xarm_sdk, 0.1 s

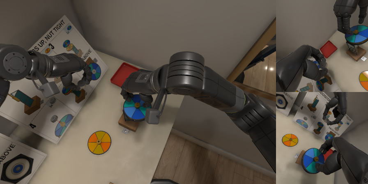R 472 -33 223, 0 -1 -100, 79 61 -1, 38, tips 15 21 125, 23 74 125, 6 73 125, -10 40 66, -21 39 60. L 587 113 242, 0 0 -100, -48 88 0, 18, tips 15 -31 124, 23 -64 125, 6 -63 125, -10 -43 56, -22 -42 51. Base. Camera 256 49 691, 46 -18 -87, -37 -93 -1
right.set_servo_cartesian([472.5, -32.8, 223.3, -179.6, 0.2, 127.9])
right.set_gripper_position(334)
right.move_thumb(14.7, 20.8, 124.6)
right.move_index(23.3, 73.5, 125.1)
right.move_middle(6.1, 73.5, 125.3)
right.move_ring(-10.0, 40.3, 66.5)
right.move_little(-21.3, 38.8, 60.1)
left.set_servo_cartesian([587.0, 113.3, 242.2, -179.9, -0.2, -151.4])
left.set_gripper_position(160)
left.move_thumb(15.5, -30.5, 124.0)
left.move_index(23.2, -64.1, 124.9)
left.move_middle(6.3, -63.1, 124.5)
left.move_ring(-9.9, -42.8, 56.0)
left.move_little(-22.0, -42.0, 50.6)
base.move(0.0, 0.0, 0.0)

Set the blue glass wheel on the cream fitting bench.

right.set_servo_cartesian([472.3, -32.9, 218.0, -179.8, 0.2, 127.9])
right.set_gripper_position(337)
right.move_thumb(14.8, 20.6, 124.7)
right.move_index(23.3, 73.7, 125.2)
right.move_middle(6.1, 72.9, 125.4)
right.move_little(-21.0, 38.9, 60.2)
left.set_servo_cartesian([595.5, 123.6, 242.8, -179.9, -0.3, -162.9])
left.set_gripper_position(28)
left.move_thumb(16.0, -43.6, 120.1)
left.move_index(22.3, -57.5, 123.0)
left.move_middle(6.1, -57.2, 122.0)
left.move_ring(-10.0, -43.0, 56.0)
left.move_little(-21.6, -42.0, 50.5)
base.move(0.1, -0.1, 0.0)
